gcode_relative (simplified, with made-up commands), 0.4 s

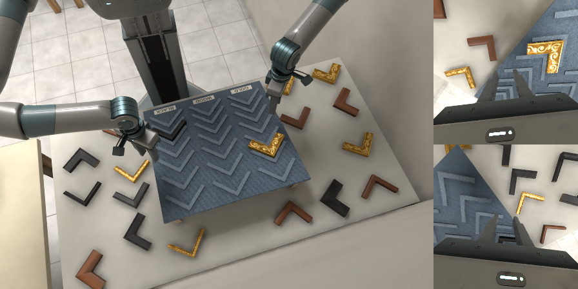R 528 -54 157, 9 1 -100, -62 -79 -6, 42. L 426 419 138, 11 1 -99, 79 -60 8, 42. Base. Camera 903 122 1086, -36 6 -93, 20 98 -2

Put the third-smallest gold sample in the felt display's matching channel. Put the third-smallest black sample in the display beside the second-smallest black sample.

T1 G91 G1 X62.0 Y-53.5 Z-39.3 A-0.4 B3.8 C0.7 S41.8
T2 G91 G1 X-75.5 Y46.1 Z-32.3 A-0.5 B3.6 C1.9 S41.9
